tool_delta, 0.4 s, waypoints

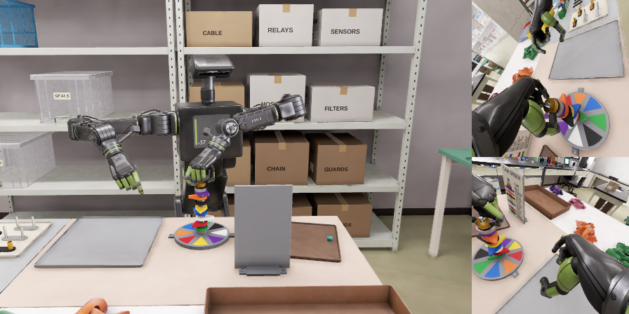R -325 441 1205, 35 93 15, 42 0 -91, 40, tips 15 9 115, 15 85 116, 6 44 74, -10 40 66, -21 39 60. L -124 447 1256, 0 100 -1, 79 1 62, 20, tips 17 -22 106, 17 -72 108, 6 -43 73, -10 -39 64, -21 -39 58. Base. Camera 642, 0 26 96, 100 0 0

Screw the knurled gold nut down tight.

R500500500500500500499t500500500i500499501m500500500r500500500l500500500 L501501500500501428501t500500500i500500500m500500500r500499502l500500501 B500500500
